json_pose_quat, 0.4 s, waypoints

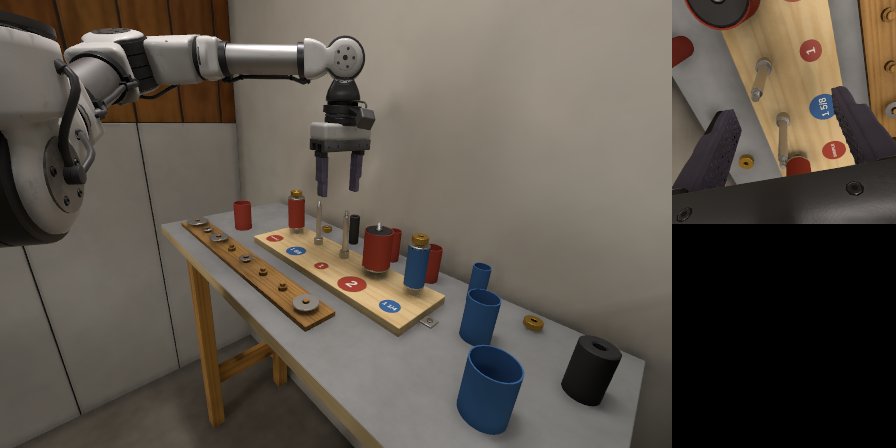R 686 -108 181, 0 0 -100, -89 46 0, 70. Base. Camera 137 -335 327, 86 36 -35, 40 -92 4
{"arm": {"position": [0.686, -0.108, 0.181], "rotation": [0.000, 0.518, -0.855, 0.000], "gripper": 0.070}, "base": [0.000, 0.000, 0.000]}

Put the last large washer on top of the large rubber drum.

{"arm": {"position": [0.699, 0.034, 0.152]}}
